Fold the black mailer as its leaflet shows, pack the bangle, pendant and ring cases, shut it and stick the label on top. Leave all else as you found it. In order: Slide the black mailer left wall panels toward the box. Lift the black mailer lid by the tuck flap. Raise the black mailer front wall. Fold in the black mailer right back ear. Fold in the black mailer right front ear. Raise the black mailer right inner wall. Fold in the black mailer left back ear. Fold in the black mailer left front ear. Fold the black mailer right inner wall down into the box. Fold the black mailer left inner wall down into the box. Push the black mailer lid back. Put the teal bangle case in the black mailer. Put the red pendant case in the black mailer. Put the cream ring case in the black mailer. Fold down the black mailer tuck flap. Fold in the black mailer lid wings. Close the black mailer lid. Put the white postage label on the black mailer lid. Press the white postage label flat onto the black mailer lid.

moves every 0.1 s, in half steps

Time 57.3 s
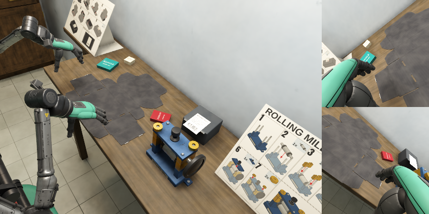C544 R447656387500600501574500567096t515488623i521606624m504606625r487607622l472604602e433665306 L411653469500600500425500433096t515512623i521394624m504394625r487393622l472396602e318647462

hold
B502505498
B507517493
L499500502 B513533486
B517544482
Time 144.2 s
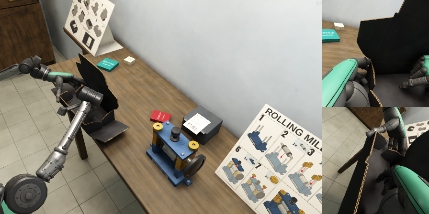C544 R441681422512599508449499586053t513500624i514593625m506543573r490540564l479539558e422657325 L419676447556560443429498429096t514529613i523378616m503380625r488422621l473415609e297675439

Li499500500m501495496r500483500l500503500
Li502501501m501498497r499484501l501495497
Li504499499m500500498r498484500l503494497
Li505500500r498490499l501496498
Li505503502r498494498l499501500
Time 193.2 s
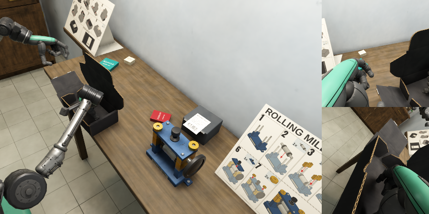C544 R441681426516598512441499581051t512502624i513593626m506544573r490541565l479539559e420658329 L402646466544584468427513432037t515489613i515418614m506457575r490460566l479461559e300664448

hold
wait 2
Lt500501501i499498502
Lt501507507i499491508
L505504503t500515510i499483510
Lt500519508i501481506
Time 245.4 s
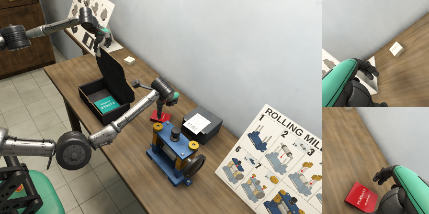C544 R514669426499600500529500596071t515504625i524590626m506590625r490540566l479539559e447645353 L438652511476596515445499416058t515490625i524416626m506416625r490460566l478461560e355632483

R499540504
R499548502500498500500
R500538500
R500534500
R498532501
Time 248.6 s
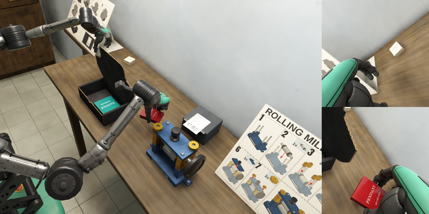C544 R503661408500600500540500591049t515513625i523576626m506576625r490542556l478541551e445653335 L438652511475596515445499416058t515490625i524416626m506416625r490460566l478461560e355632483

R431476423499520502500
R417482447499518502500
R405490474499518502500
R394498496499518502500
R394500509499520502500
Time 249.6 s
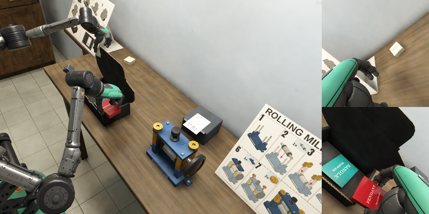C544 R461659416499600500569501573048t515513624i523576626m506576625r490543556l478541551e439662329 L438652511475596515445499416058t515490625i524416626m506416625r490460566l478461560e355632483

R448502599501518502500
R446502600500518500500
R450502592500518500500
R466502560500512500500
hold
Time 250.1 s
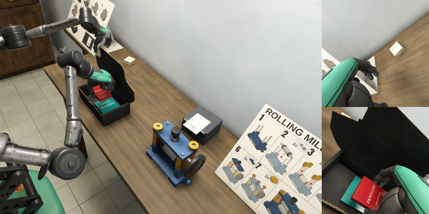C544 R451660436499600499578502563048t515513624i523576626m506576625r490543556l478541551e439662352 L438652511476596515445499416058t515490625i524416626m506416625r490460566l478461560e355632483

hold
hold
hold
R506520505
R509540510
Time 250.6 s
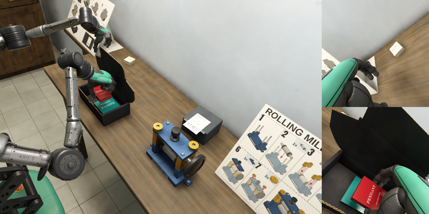C544 R452662436499600499578501563048t515513624i523576626m506576625r490543556l478541551e439662352 L438652511476596515445499416058t515490625i524416626m506416625r490460566l478461560e355632483

R511554509
R506552507
R502548501
R500540500
R499532498
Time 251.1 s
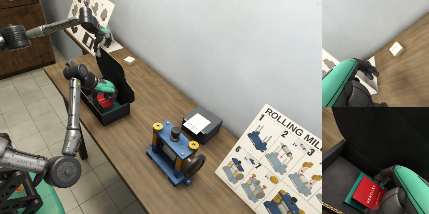C544 R453674438499600499578501563048t515513624i523576626m506576625r490543556l478541551e436667348 L438652511476596515445499416058t515490625i524416626m506416625r490460566l478461560e355632483

R500524500
hold
R500504500
hold
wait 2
Rt500510499i500495499m500495498
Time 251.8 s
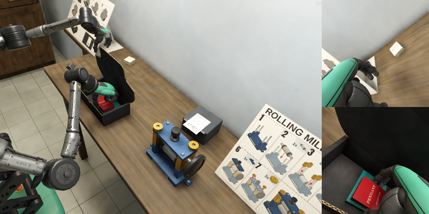C544 R453677438499600499578501563049t515513624i523576626m506576625r490543556l478541551e435668347 L438652511476596515445499416058t515490625i524416626m506416625r490460566l478461560e355632483

Rt500501500i500499500m500499500
R499496498t500499500i500501500m500501500
R499490498t500499500i500502500m500502500
R500478500t500499500i500503500m500502500
R500466500t500498500i500503500m500503500
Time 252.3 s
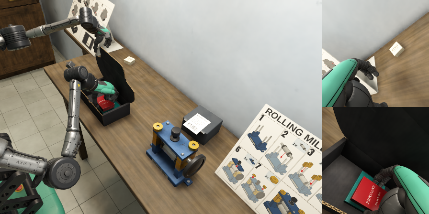C544 R453674437499600500578501563055t514510624i523579626m506579625r490543556l478541551e436668347 L438652511476596515445499416058t515490625i524416626m506416625r490460566l478461560e355632483

R500458500t500495500i500507500m500507500r500498504l500500502
R499456498t501497500i500505500r500499503l500499503
R495448491502494501500t501500500r500498507l501498506
R494442481505486503500r500500504
R494444475507478504500t500502500r500500504l500500503
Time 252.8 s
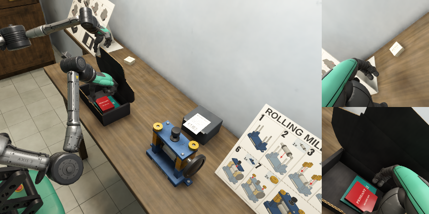C544 R452661435498600502574501568062t515508624i523585626m506585625r490541562l479539557e438664349 L438652511476596515445499416058t515490625i524416626m506416625r490460566l478461560e355632483

R499454469507472504500r500500502l500500502
R505464461507472504500r500500502l500500502
R514472448506476505500
R523478430505484503500r500499501
R529482416502492501500r500499501
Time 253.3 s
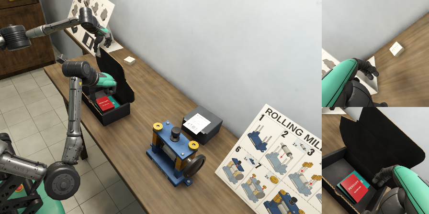C544 R455654422494600507559498581062t515508624i523585626m506585625r490541565l478540559e439663339 L438652511476596515445499416058t515490625i524416626m506416625r490460566l478461560e355632483

R535486406e500492416
R534488411r500500501e503476405 Le497496505
R522492441e502474429
Re501484468
R499498498
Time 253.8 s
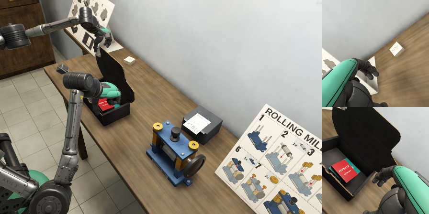C544 R460651408494600507559498581062t515508624i523585626m506585625r490541566l478540559e439660322 L438652511476596515445499416058t515490625i524416626m506416625r490460566l478461560e355631483

hold
hold
L498498501
L495498504 B500500498
L490498507500498500500 B500500496
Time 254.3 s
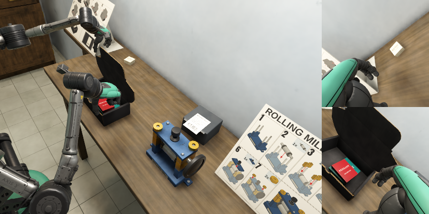C544 R460651407494600506559499580062t515508624i523585626m506585625r490541566l478540559e439660322 L438652511476596515445499416058t515490625i524416626m506416625r490460566l478461560e354631484

L486500510500496500500 B500500493
L481500512 B500500491
L475500516500496500500 B500500488
L472498519500494500500 B500500486
L468498524500492500500 B500500484
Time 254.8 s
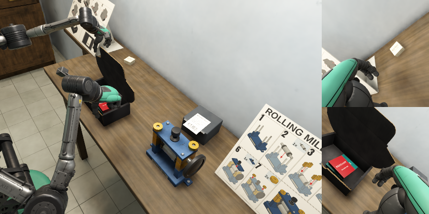C544 R462651403494600507562499578062t515508624i523585626m506585625r490541566l478540559e438660318 L438652511476596515445499416058t515490625i524416626m506416625r490460566l478461560e355632485

L466500525500492500500 B500500483
L461500529500492500500 B500500481
L459500529500492500500 B501500480
L455498530500492500500 B501500478
L453500533500492500500 B500500477
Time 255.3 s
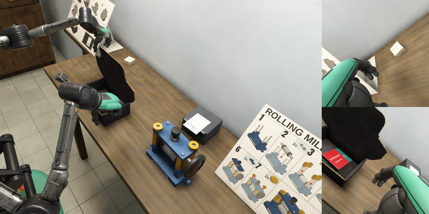C544 R464652393494600507568499574062t515508624i523585626m506585625r490541566l478540559e434660311 L438652511476596515445499416058t515490625i524416626m506416625r490460566l478461560e355634488

L450500536500490500500 B500500476
L448496534500490500500 B500500475
L448498536500490500500e459498523 B500500474
L450500536500490500500 B500500474
L448498536500488500500 B501500474
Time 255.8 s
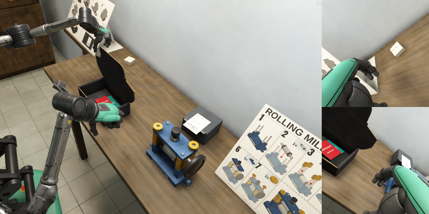C544 R465651382495600508574498567062t515508624i523585626m506585625r490541566l478540559e428660302 L438652511477596515445500416058t515490625i524416626m506416625r490460566l478461560e356635492

L446498537501488502500 B501500474
L449500538501490502500 B500500475
L450500536500490500500 B500500476
L452498533500490500500 B500500476
L453498531500490500500 B500501477
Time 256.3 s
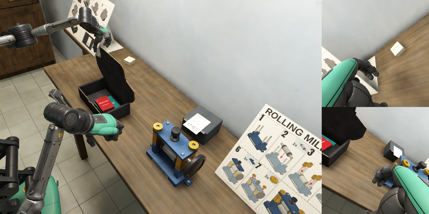C544 R466651370496600508579499561062t515508624i523585626m506585625r490541566l478540559e422660294 L438652511476596515446500416058t515490625i524416626m506416625r490460566l478461560e356636495

L457500530501492502500 B500501478
L459500529500492500500 B500500480
L462498528500492500500 B501500481
L468498524500494500500 B500500483
L473498521500494500500 B500500485
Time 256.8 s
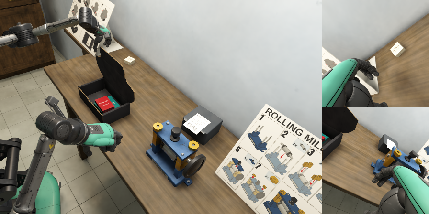C544 R465652361496600508583499555062t515508624i523585626m506585625r490541566l478540559e416660288 L438652511476596515445500416058t515490625i524416626m506416625r490460566l478461560e357636497

L474500518 B500500488
L477498515500496500500 B501500490
L484500511 B500500491
L490500509501496502500 B500500493
L493498504
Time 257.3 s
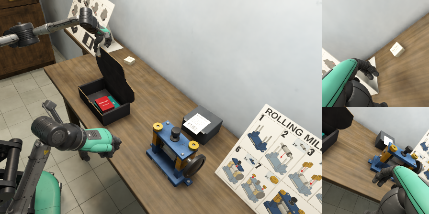C544 R465652357497600508585499553062t515508624i523585626m506585625r490541566l478540559e413660285 L438652511476596516445500416058t515490625i524416626m506416625r490460566l478461560e357636498

hold
hold
hold
hold
L531508520
L562516540
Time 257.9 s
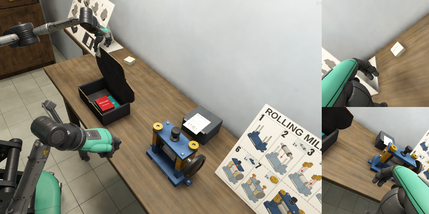C544 R465651357497600508585498553062t515508624i523585626m506585625r490541566l478540559e413660285 L440652512476596515446500416058t515490625i524416626m506416625r490460566l478461560e359636497

L583522553
L583522553
L583522553
L580522551501502498500
L577524548
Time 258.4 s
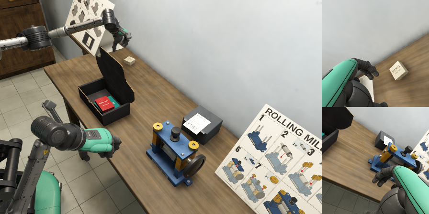C544 R465651357497600508585499553062t515508624i523585626m506585625r490541566l478540559e413660285 L460658525475596515446499416058t515490625i524416626m506416625r490460566l478461560e377633488

L567530543501500498500
L546542528501500498500
L525550515
L509536508
L504514505
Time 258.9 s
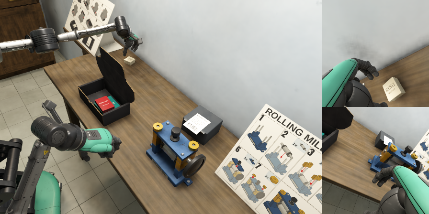C544 R465652357497600508585499553062t515508624i523585626m506585625r490541566l478540559e413660285 L471668531476596515445499416058t515490625i524416626m506416625r490460566l478461560e388630478

L501500502
hold
hold
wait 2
L498500501
hold
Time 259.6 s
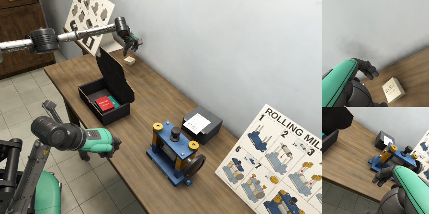C544 R465652357497600508585499553062t515508624i523585626m506585625r490541566l478540559e413660285 L471668532477596515445500416058t515490625i524416626m506416625r490460566l478461560e387630478

hold
L500498500
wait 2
L500520500
L500540500
L500548500
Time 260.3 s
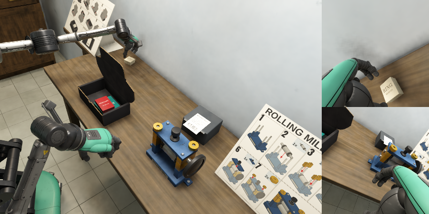C544 R465652357497600508585499553062t515508624i523585626m506585625r490541566l478540559e413660285 L471672532476596515445500416058t515490625i524416626m506416625r490460566l478461560e387632478

L500538500
L500534500
L500532500
L500520500
hold
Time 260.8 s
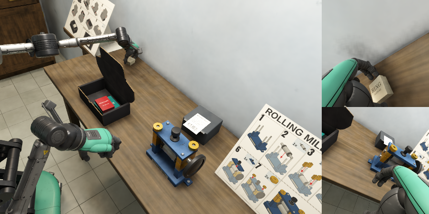C544 R465652357497600508585499553062t515508624i523585626m506585625r490541566l478540559e413660285 L471680532476596515445500416058t515490625i524416626m506416625r490460566l478461560e387635477

hold
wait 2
Lt500498500i499503500m500503500
Lt500492500i499508500m500508500
Lt500488500i500512500m500512500
Lt500489500i500512500m500512500
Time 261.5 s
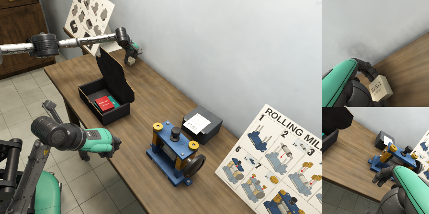C544 R465652357497600508585499553062t515508624i523585626m506585625r490541566l478540559e413660285 L471680532477596515445500416045t515483625i524424626m506423625r490460566l478461560e387635477

Lt500490500i500506500m500507500
Lt500496499i499502499m500500499r500500499l500500499
Lt501488497i499504498m500503498r500500497l501500497
Lt502482496i499508498m500507497
Lt502482496i499510498r500500497
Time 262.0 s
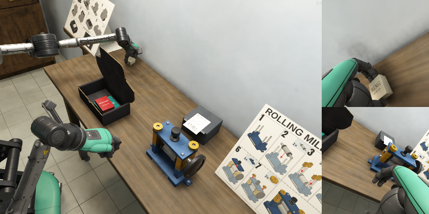C544 R465652357497600508585499553062t515508624i523585626m506585625r490541566l478540559e413660285 L471680532477596515445500416040t515481624i523426625m507426625r490460564l479461558e387635477

Lt501482496i499512498m499510498r500500497l501500497
Lt501482496
Li499511498r500500497
Lr500500497l500500498
hold
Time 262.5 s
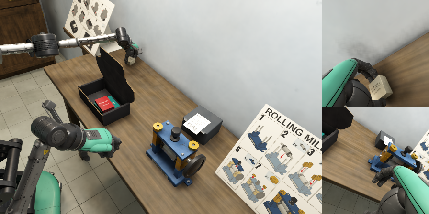C544 R465652357497600508585499553062t515508624i523585626m506585625r490541566l478540559e413660285 L471680532477596515445500416039t515481624i523427625m506427625r490460559l479461554e387635477

L498488499t501481496r500499497l500500498
L498470499
L492450494
L481436485r499499499l500499499e470490534
L462438472
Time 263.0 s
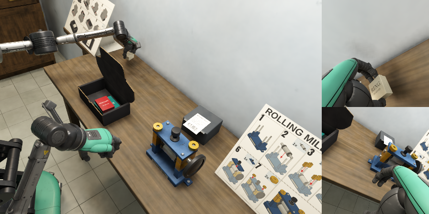C544 R465652357497600508585499553062t515508624i523585626m506585625r490541566l478540559e413660285 L468670530477596515445500416039t515481624i523427625m506427625r490459557l479460552e384634480

L442448461
L427460453r500499499l500499499
L417468447
L414472444
L412474443
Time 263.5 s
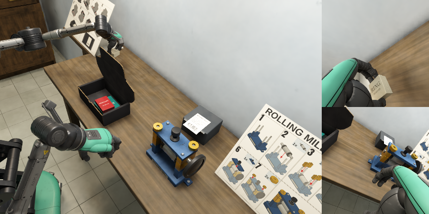C544 R465652357497600508585499553062t515508624i523585626m506585625r490541566l478540559e413660285 L449661518477596516445501416039t515481624i523427625m506427625r490458556l478459551e366638493

L412474445e432496531
L412474445
L430480456
L463490475
hold
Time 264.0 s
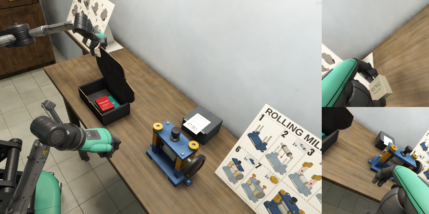C544 R465651357497600508585498553062t515508624i523585626m506585625r490541566l478540559e413660285 L434657508477596515445500416039t515481624i523427625m506427625r490458556l478459551e352637499

hold
L500500500499500502500
hold
hold
L504500499 B499500501
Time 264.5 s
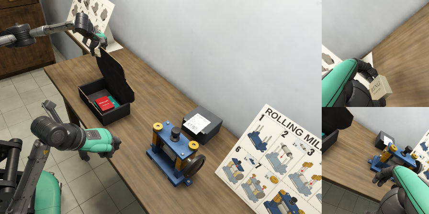C544 R465651357497600508585499553062t515508624i523585626m506585625r490541566l478540559e413660285 L434657508476596515445499416039t515481624i523427625m506427625r490458556l478459551e353637499

L510500497 B499499503
L515500495500502500500 B498499505
L519498494500504500500 B497498508
L527498492500506500500 B495498510
L531498493 B494497513
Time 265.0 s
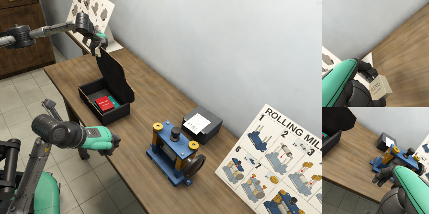C544 R464652359496600508584499555062t515508624i523585626m506585625r490541566l478540559e414660286 L434657508475596515445499416039t515481624i523427625m506427625r490458556l478459551e353638497

L536498489499506498500 B493496514
L540500488499506498500 B492496516
L546500486502508499500 B491495518
L552500485502508499500 B491495520
L554498484500508500500 B491495522
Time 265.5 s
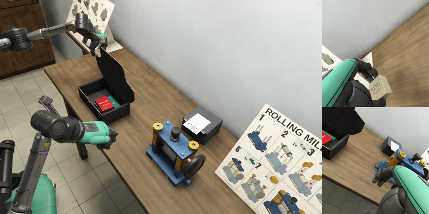C544 R461651364496600508580499560062t515508624i523585626m506585625r490541566l478540559e416660287 L434657508476596515445499416039t515481624i523427625m506427625r490458556l478459551e352638491

L557498483500508500500 B490495523
L559500482500510500500 B489494524
L561500482499510498500 B488494524
L563498479501510498500 B488494525
L565500481501510498500 B488494525
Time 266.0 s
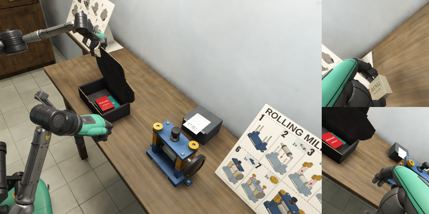C544 R457651370495600507575499566062t515508624i523585626m506585625r490541566l478540559e418660290 L433657508476596515446499416039t515481624i523427625m506427625r490458556l478459551e350637483

L566500482500510500500 B489493526
L568500482500510500500 B489493526
L567500480500512500500e548478471 B488494526
L563498481501510498500 B488494525
L559496482501510498500 B489494524
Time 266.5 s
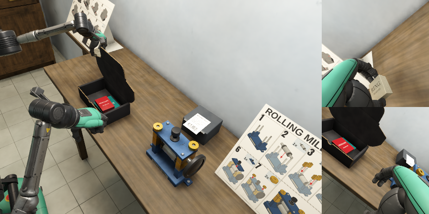C544 R452651377495600507569499573062t515508624i523585626m506585625r490541566l478540559e420660294 L433657508476596514446499416039t515481624i523427625m506427625r490458556l478459551e349633472

L557500483499510498500 B489494524
L559500482500510500500 B490495523
L554500486500508500500 B490495521
L550498487502508499500 B491495519
L546500486502506499500 B491495518
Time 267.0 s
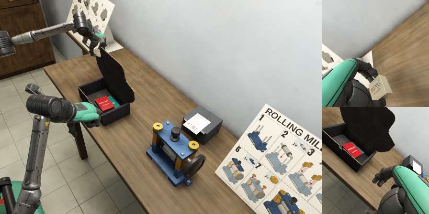C544 R447652382494600507563499578062t515508624i523585626m506585625r490541566l478540559e422660297 L432657509475596514446499416039t515481624i523427625m506427625r490458556l478459551e350628460

L542498485501506498500 B493496517
L536498489499506498500 B494497515
L531500493500506500500 B494497512
L525500494500504500500 B495497510
L519498494 B496498508
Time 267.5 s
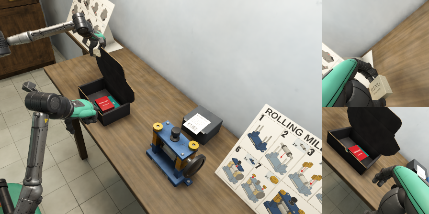C544 R444652385494600506559499580062t515508624i523585626m506585625r490541566l478540559e423660299 L432657508475596514446499416039t515481624i523427625m506427625r490458556l478459551e352622450

L513498496 B498499506
L508502500500502500500
hold
hold
hold
hold
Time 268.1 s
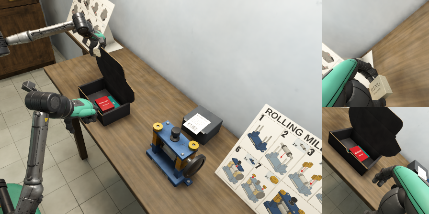C544 R444652385494600506559499581062t515508624i523585626m506585625r490541566l478540559e423660299 L432657509476596514446499416039t515481624i523427625m506427625r490458556l478459551e353620446

L484500496500504500500
L468502491500506500500m500509496r500499500l500499500
L457504488500508500500
L458502458500510500500
L460500422500512500500
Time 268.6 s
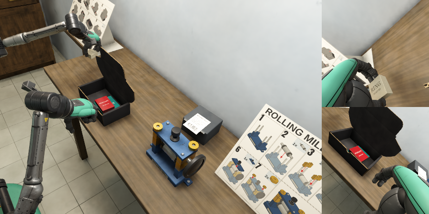C544 R444652386494600506559499581062t515508624i523585626m506585625r490541566l478540559e423660299 L425658505477596516441499419039t515481624i523427625m506427624r490457556l478458551e341630458

L460500395498512501500
L462500386498512501500
L466500385499514502500e466530512
L471502388499514502500e479522506
L492502396499512502500e503514495
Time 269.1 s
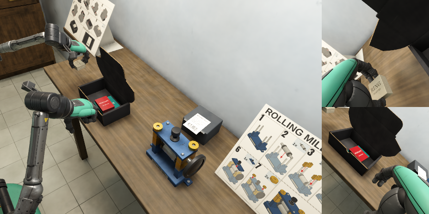C544 R444651385494600506559499581062t515508624i523585626m506585625r490541566l478540559e423659299 L416658478479596519432500426039t515481624i523427625m506427624r490457556l478458551e330640463

L519504403498512501500e528508481
L553502413498512501500
L580502424498514501500
L591504429500514500500
L592504431500514500500
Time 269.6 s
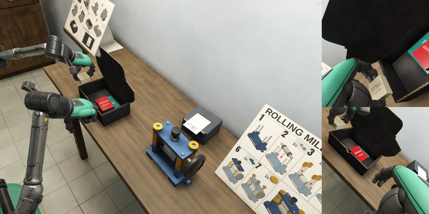C544 R444652385494600506559499581062t515508624i523585626m506585625r490541566l478540559e424660299 L430659457481596521425499434039t515481624i523427625m506427624r490457556l478458551e343640454

L565502451
L529500479
hold
hold
hold
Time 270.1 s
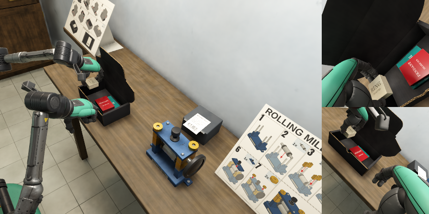C544 R444651385494600506559499581062t515508624i523585626m506585625r490541566l478540559e423660299 L438659451481596521422499437039t515481624i523427625m506427624r490457556l478458551e349638448

L507518502
L512536505
L510550505
L507550504499502498500
L503552503t501481496m500508498
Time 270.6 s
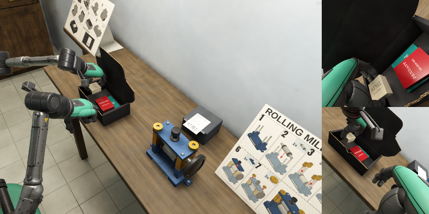C544 R444652385494600506559499581062t515508624i523585626m506585625r490541566l478540559e423660299 L440668452482596521422499437039t515481624i523427625m506427624r490457556l478458551e349641447

L501548502e492516502
L498542501
L499534498
L499528498
L499522498
